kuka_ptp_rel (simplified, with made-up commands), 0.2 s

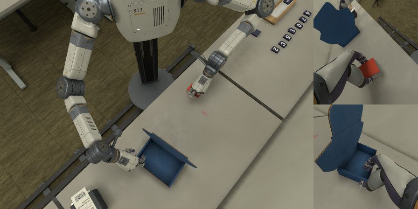R joints 44 36 -39 71 82 -66 -21, 622 -208 112, -21 27 -94, 78 62 1, 39, tips 15 20 124, 24 74 125, 6 74 125, -10 40 66, -21 39 60. L joints 25 69 -63 128 47 -40 7, 361 187 65, 0 0 -100, -59 81 0, 49, tips 15 -15 124, 23 -79 125, 6 -79 125, -10 -40 59, -22 -40 53. Torso joints 770. Base. Camera 712 -118 1013, -33 7 -94, 26 96 -2

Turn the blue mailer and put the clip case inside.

R: PTP_REL {A1 0.04, A2 -0.08, A3 0.00, A4 -0.08, A5 -0.06, A6 -0.03, A7 0.00}
R: GRIP(40.2)
L: PTP_REL {A1 -2.28, A2 -0.98, A3 3.11, A4 1.71, A5 -6.89, A6 -3.69, A7 11.61}
L: GRIP(34.1)
